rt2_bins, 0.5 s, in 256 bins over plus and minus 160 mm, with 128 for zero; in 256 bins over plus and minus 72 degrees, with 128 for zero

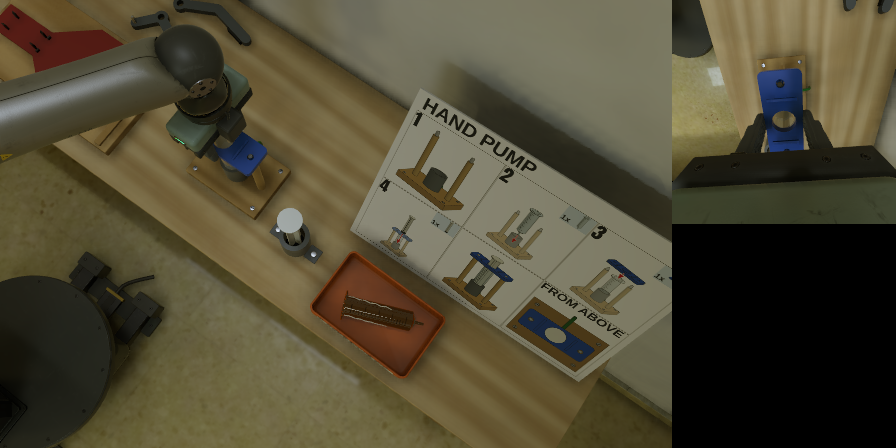R 577 -306 161, 0 0 -100, 100 0 0, 47. Camera 399 -632 1027, 19 14 -97, 59 -81 0

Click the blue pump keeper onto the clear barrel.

0 128 128 133 128 128 129 121
